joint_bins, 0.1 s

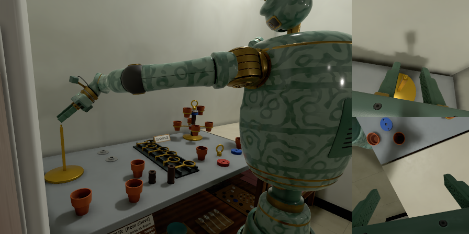R joints 127 55 -99 100 -116 128 -90, 454 -298 410, 1 0 -100, 100 0 1, 110. L joints 78 63 -73 59 66 -105 -53, 495 717 240, -6 76 -64, 100 9 2, 35. Torso joints 345. Base. Camera -361 701 408, 85 -49 -20, -49 -87 4

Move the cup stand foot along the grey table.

128 128 128 128 128 128 128 255 124 124 127 122 126 132 130 80 128 128 128 128
